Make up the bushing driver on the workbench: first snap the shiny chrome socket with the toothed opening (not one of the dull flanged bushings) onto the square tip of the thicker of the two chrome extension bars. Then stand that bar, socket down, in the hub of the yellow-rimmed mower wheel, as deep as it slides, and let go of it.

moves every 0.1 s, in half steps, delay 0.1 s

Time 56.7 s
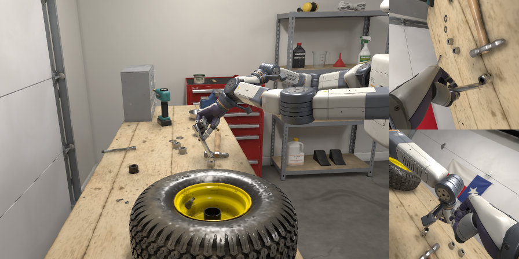C517 R540568569453582467433442454000t521544580i517548625m506543574r490540567l478538559e643564642 L506598549458576450556478420002t514465624i516442625m507455562r490457556l478458551e573552479

L502502500500526500500
L504502500500524502500
L508502499501506508500
L512502501501486516500
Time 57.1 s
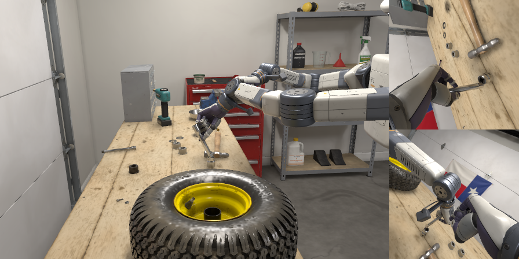C517 R540567569453582467433442454000t521544580i517548625m506543574r490540567l478538559e643564642 L506598550451575456545478413002t514466624i517442625m507455562r490457556l478458551e571553475

L520502503500480524500
L526504502498484530500t507474489
L528506500498502532500
L528508498500516528500e494524462
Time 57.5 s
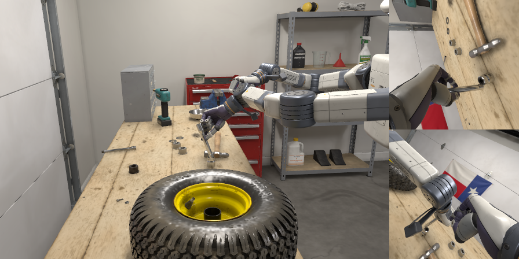C517 R540567569453582467433442454000t521544580i517548625m506543574r490540567l478538559e643564642 L509598550444567450556486418002t513465624i517442625m507455562r490457556l478458551e571554475

L522510497499510522500t509474489e498532474
L516512499499496516500
L508510503501492508500
L504510502500496502500
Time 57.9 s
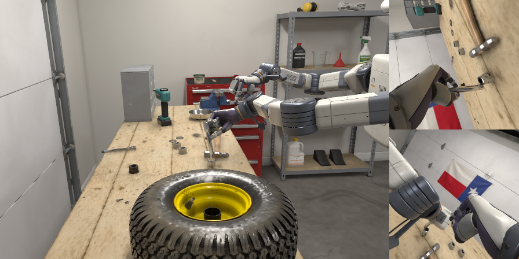C517 R540567568452582467433442454000t521544580i517548625m506543574r490540567l478538559e643564642 L513598550431556453553495416002t512465624i517442625m507455562r490457556l478458551e571558471

hold
Lt511474489
hold
L500512500
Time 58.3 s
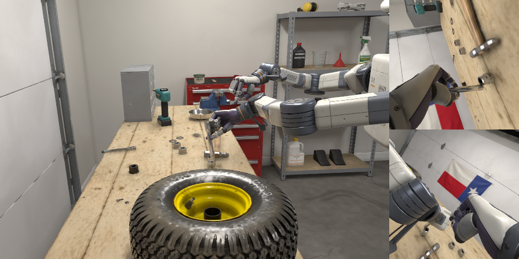C517 R540567569453582467433442454000t521544580i517548625m506543574r490540567l478538559e643564642 L514598550431554452555496416002t512465624i517442625m507455562r490457556l478458551e571559472

L500514500
L502516500
L502518498
L500520498t512474489
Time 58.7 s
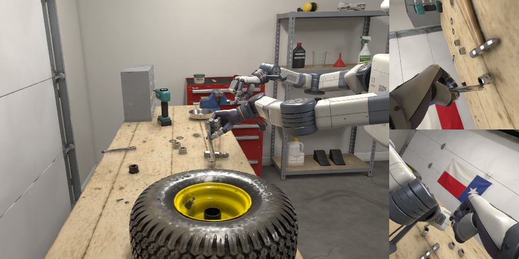C517 R540567569452582467433442454000t521544580i517548625m506543574r490540567l478538559e643564642 L514598550431554452555496416002t512465624i517442625m507455562r490457556l478458551e571559472

L498500500500500498500
hold
hold
hold
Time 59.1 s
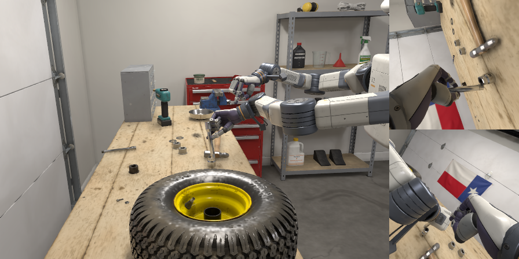C517 R540568569453582467433442454000t521544580i517548625m506543574r490540567l478538559e643565642 L514597550431554452555496416002t514465624i517442625m507455562r490457556l478458551e571559472

hold
Lt512473489i504527487
L500500498
L500492498
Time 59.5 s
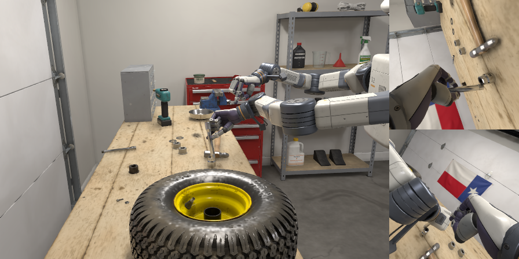C517 R540567569453582467433442454000t521544580i517548625m506543574r490540567l478538559e643564642 L514597550431554452555496416002t514465624i517442625m507455562r490457555l478458551e571559472

L498486500500498496500
L494486500499498492500
L490488501501500484500t502474489
L484488499502500476500t493477490
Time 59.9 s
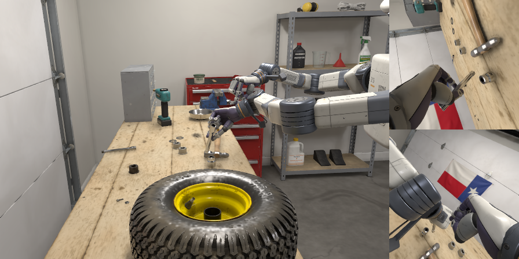C517 R540567569453582467433442454000t521544580i517548625m506543574r490540567l478538559e643565642 L514596550433556451555494417000t528464624i516443625m507455562r490457556l478458551e571558472

L480486497502500470500t489478491
L478490499502500468500
L480494499502500470500
L486498501500500476500t489477490e503484518
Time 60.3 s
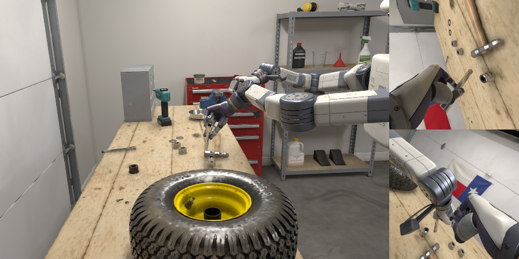C517 R540567569453582467433442454000t521544580i517548625m506543574r490540567l478538559e643564642 L510594549446569452553484417000t528463624i516442625m507455562r490457556l478458551e571555473

L490500501501502484500e501480510
L496498500
hold
Li506528486
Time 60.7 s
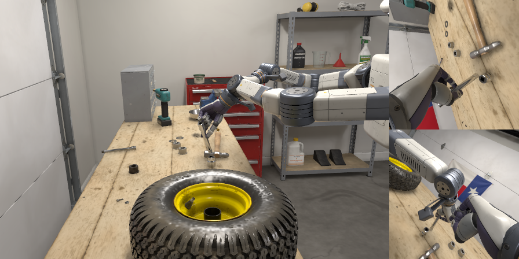C517 R540568569453582467433442454000t521544580i517548625m506543574r490540567l478538559e643565642 L508595550455576453550478416002t521465624i516442625m507455562r490457556l478458551e572552476

hold
hold
L502500500496502498500
L502500500492504497500
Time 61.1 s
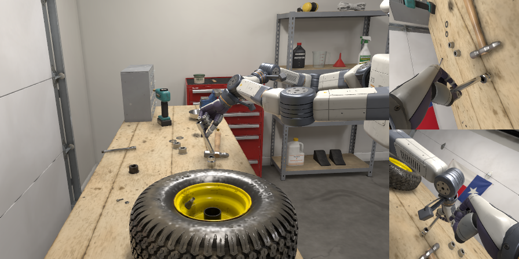C517 R540567569453582467433442454000t521544580i517548625m506543574r490540567l478538559e643565642 L508594550454576453550478416002t519466624i516442625m507455562r490457556l478458551e571552476

L502500500486506495500
L502502500484508495500t497474489
L502502500486508497500
L502500500488506497500
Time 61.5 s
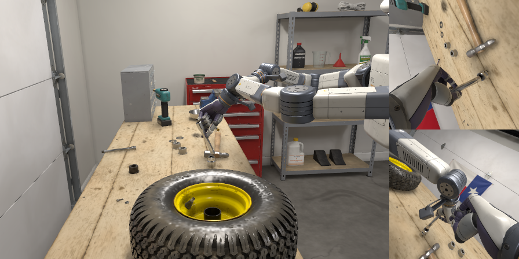C517 R540567569453582467433442454000t521544580i517548625m506543574r490540567l478538559e643564642 L508595549455573448546469417002t518466624i516442625m507455562r490457556l478458551e572551479

hold
hold
hold
R497508510500492500500
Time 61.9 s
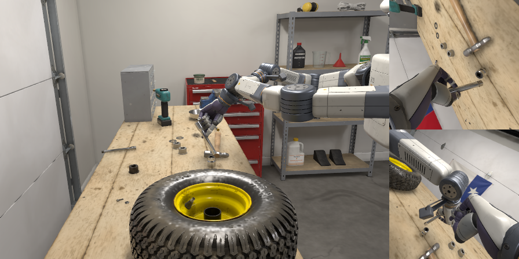C517 R540567569453582467433442454000t521544580i517548625m506543574r490540567l478538559e643565642 L508595549454570446543464417002t515466624i516442625m507455562r490457556l478458551e573551481

R491516523500484500500
R484528537500472500500 L502500500502498502500
R481534545500464500500 L502500502506494506500
R479536549500460500500 L502502500511490509500
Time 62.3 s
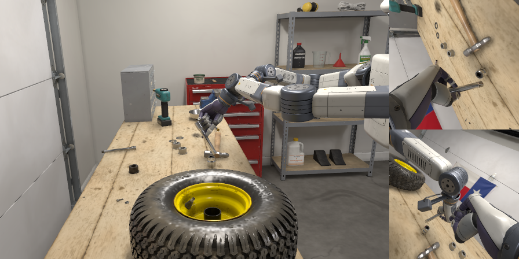C517 R538570573456582463438443447000t521544580i517548625m506543574r490540567l478538559e643566641 L509595549454571446544465417002t514466624i516442625m507455562r490457556l478458551e573551480

R479536547500460500500 L502502498513486511500
R484528537500466502500 L504500496511488509500
R490520525500476502500 L504498498509490507500
R495510514500488500500 L502498500
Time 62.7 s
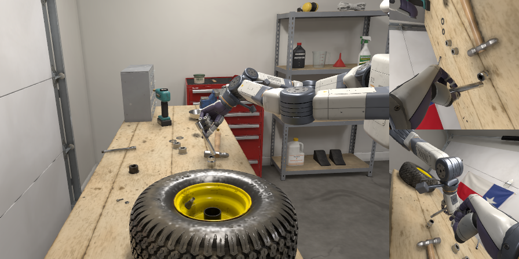C517 R535578582468582452454442433000t521544580i517548625m506543574r490540567l478538559e636573636 L509595549454572448552475419002t514466624i516442625m507455562r490457556l478458551e572552477

hold
Lt503474489
hold
hold
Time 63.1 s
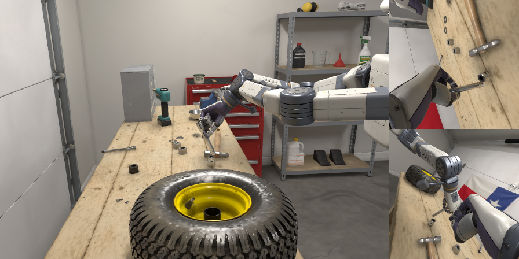C517 R534579584470582450458442430000t521544580i517548625m506543574r490540567l478538559e634574635 L509595549454572448555477420002t514466624i516442625m507455562r490457556l478458551e572553477

hold
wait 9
Lt503475490i505526487
Lt502478492i504523489
Lt502480493i504521490
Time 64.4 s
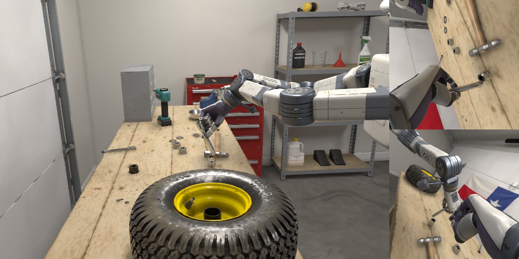C517 R534579584470582450458442430000t521544580i517548625m506543574r490540567l478538559e634574635 L509595549454572448555477420003t515466624i516442625m507455562r490457556l478458551e572553477

Lt502482494i503520491
Lt502482494i501518492
Lt502483494
Lt506484495
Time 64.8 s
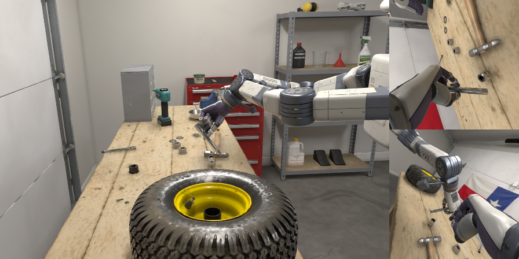C517 R534579584470582450458442430000t521544580i517548625m506543574r490540567l478538559e634574635 L509595549454572448555477420002t513466624i523443625m507455562r490457556l478458551e572553477

Lt507484495i501517493
Lt505484495i502516494
Lt501484495i502515494
hold
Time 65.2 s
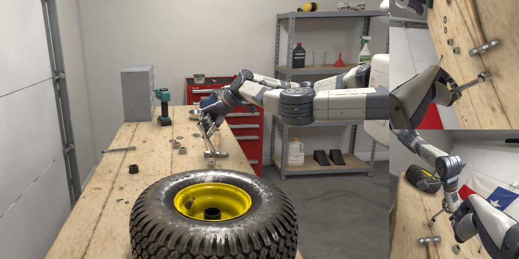C517 R534579584470582450458442430000t521544580i517548625m506543574r490540567l478538559e634574635 L509595549454572448555477420004t518468625i517443625m507455562r490457556l478458551e572553477

hold
hold
hold
hold
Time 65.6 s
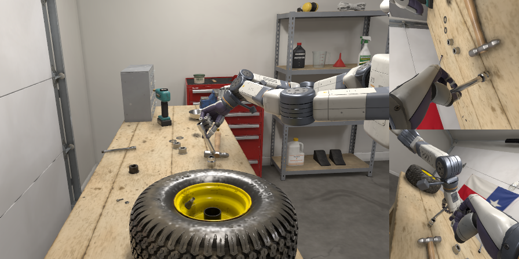C517 R534579584470582450458442430000t521544580i517548625m506543574r490540567l478538559e634574635 L509595549454572448555477420004t518467625i516442625m507455562r490457556l478458551e572553477

Lt499484495
hold
hold
hold
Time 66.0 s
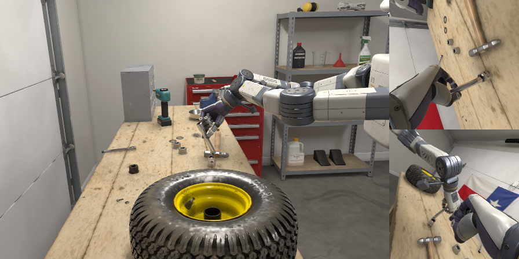C517 R534579584470582450458442430000t521544580i517548625m506543574r490540567l478538559e634574635 L509595549454572448555477420004t517467625i516442625m507455562r490457556l478458551e572553477

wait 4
L500500502498498502500
L500502502496496504500
L500502504494494506500
L500502504494494506500
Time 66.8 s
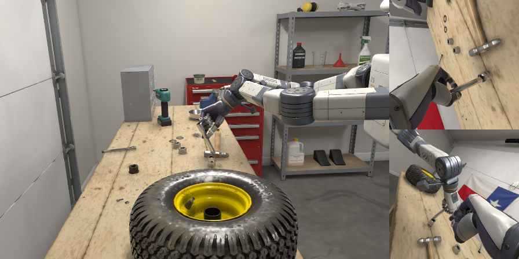C517 R534579584470582450458442430000t521544580i517548625m506543574r490540567l478538559e634574635 L509596549453570446556477421004t517467625i516442625m507455562r490457556l478458551e572553478

L500500504496494504500
L500500502496494504500
hold
L500502500
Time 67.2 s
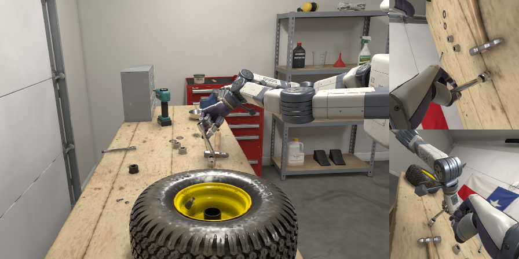C517 R534579584470582450458442430000t521544580i517548625m506543574r490540567l478538559e634574635 L509596549453567442560476424004t517467625i516442625m507455562r490457556l478458551e574553482

L500502500
L500504500t499484495
hold
L500502500
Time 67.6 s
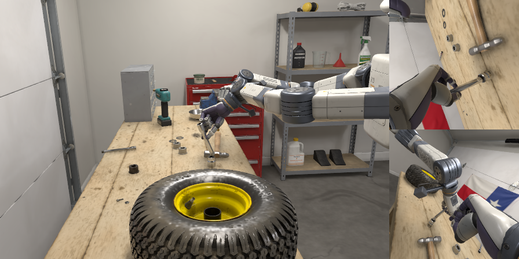C517 R534579584470582450458442430000t521544580i517548625m506543574r490540567l478538559e634574635 L509597549453567442561476424004t517467625i516442625m507455562r490457556l478458551e574553482

L500502500
L502504500
hold
L500502500
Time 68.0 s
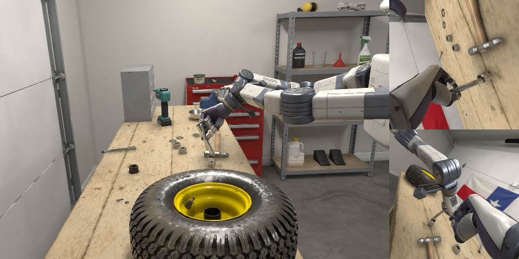C517 R534579584470582450458442430000t521544580i517548625m506543574r490540567l478538559e634574635 L509598549453567442561476424004t516467625i516442625m507455562r490457556l478458551e574553482

L500502500
hold
L500498500
L500498500
hold
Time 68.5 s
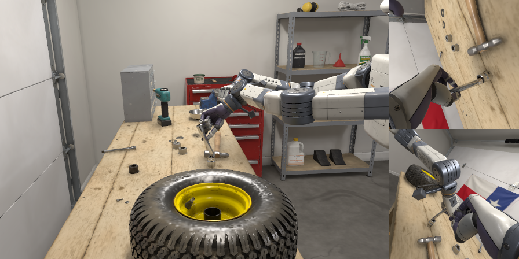C517 R534579584470582450458442430000t521544580i517548625m506543574r490540567l478538559e634574635 L509598549453566442561476424003t515467625i516442625m507455562r490457556l478458551e574554482

hold
hold
hold
L500498500504498504500
L500498500507496508500
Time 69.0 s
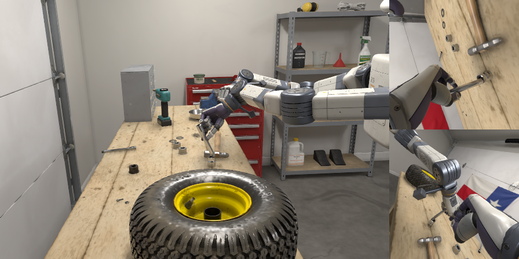C517 R534579584470582450458442430000t521544580i517548625m506543574r490540567l478538559e634574635 L509598549453567442561476424003t515467625i516442625m507455562r490457556l478458551e574554482

L498500498509496509500
L496500498511496509500
L494500498510496507500
L494498498509496507500
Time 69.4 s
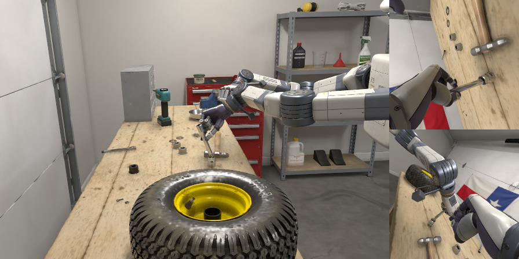C517 R534579584470582450458442430000t521544580i517548625m506543574r490540567l478538559e634574635 L508598549451567444564484425004t515467625i516442625m507455562r490457556l478458551e573555480

L496500498504498506500
L498500500502498504500
hold
L500498500502500502500
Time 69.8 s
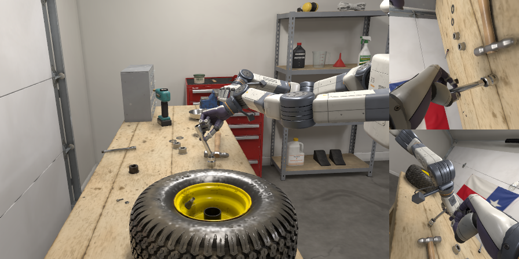C517 R534579584470582450458442430000t521544580i517548625m506543574r490540567l478538559e634574635 L507598549450568446566490425003t514467624i516442625m507455562r490457556l478458551e573556479

hold
hold
Lt502483495
hold
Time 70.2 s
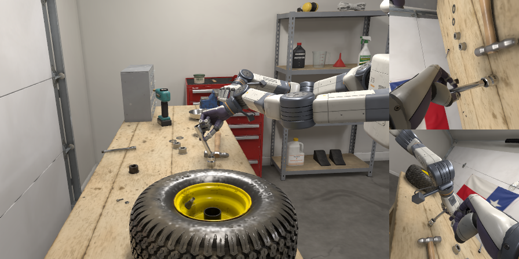C517 R534579584470582450458442430000t521544580i517548625m506543574r490540567l478538559e634574635 L507598549449568447566491425003t514467624i516442625m507455562r490457556l478458551e573556478

hold
L500498500500498500500
L500500500500496500500t503484495i502515495
L502502500498494502500
L504502502498492504500
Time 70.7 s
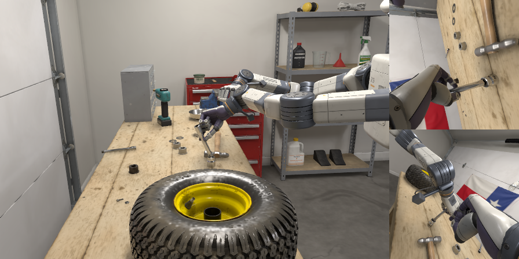C517 R534579584470582450458442430000t521544580i517548625m506543574r490540567l478538559e634574635 L507598549450568446567491426003t514467625i516442625m507455562r490457556l478458551e573556479

L506502502499498508500
L510502501497508510500
L514502501495512512500
L514500501495506512500
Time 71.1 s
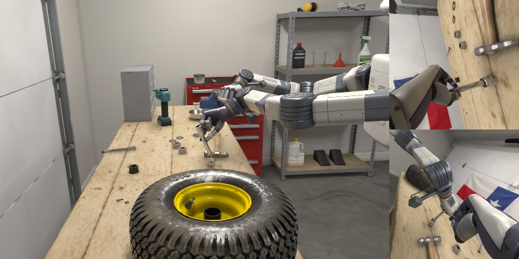C517 R534579584470582450458442430000t521544580i517548625m506543574r490540567l478538559e634574635 L508599549447564445568493427003t514467625i516442626m507455562r490457556l478458551e573556479

L514502503495500512500
L512502503495498512500e504516506
L514504503497500512500e504524502
L514502501497500514500
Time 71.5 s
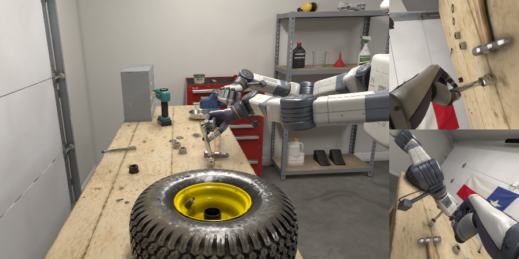C517 R534579584470582450458442430000t521544580i517548625m506543574r490540567l478538559e634574635 L510599550440557444566496425004t515467625i516442626m507455562r490457556l478458551e573558479

L512502501495500514500
L512502501495500514500e504516504
L514502503495500512500e506524502
L512502501495500510500e506524502
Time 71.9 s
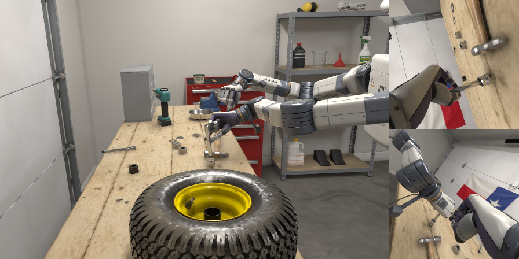C517 R534579584470582450458442430000t521544580i517548625m506543574r490540567l478538559e634574635 L513599550435550443566501425004t516467625i516442626m507455562r490457556l478458551e574561479

L508504501494500506500
L504506500
L502504500496500500500
L502504502496500498500
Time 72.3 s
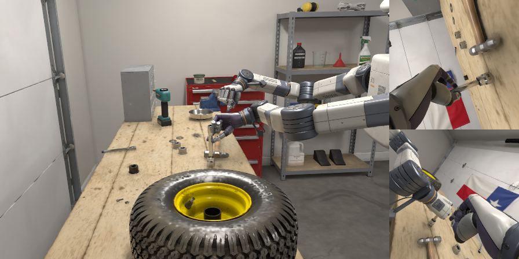C517 R534579584470582450458442430000t521544580i517548625m506543574r490540567l478538559e634574635 L514600550433544441566502425004t516467625i516442626m507455562r490457556l478458551e575565480

L502504502496500496500
L500504500
L500500500500500500500
L500498500500500500500
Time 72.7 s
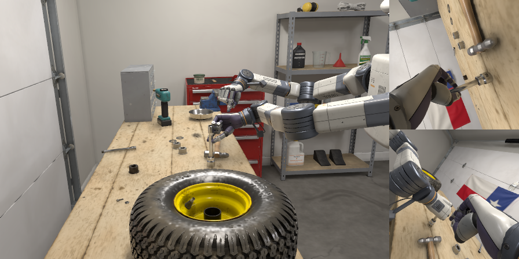C517 R534579584470582450458442430000t521544580i517548625m506543574r490540567l478538559e634574635 L515600550433544440566499425003t516467625i516442626m507455562r490457556l478458551e575565480

hold
L500500500
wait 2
Lt501485495i503514494
L500500498500500498500t500493498i501506498
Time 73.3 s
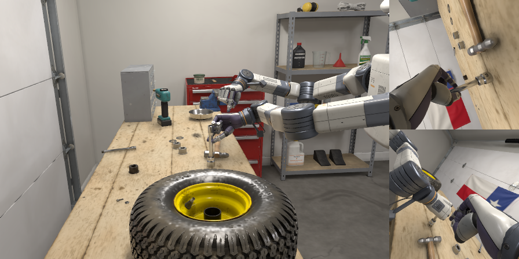C517 R534579584470582450458442430000t521544580i517548625m506543574r490540567l478538559e634574635 L515600550433544440566499425003t516467625i516442626m507455562r490457556l478458551e575565480

Lt500501500i500499500
Lt500503500i499498500
Lt500505500i499496500
Lt499509500i499491500m500500502r500501502l500501501
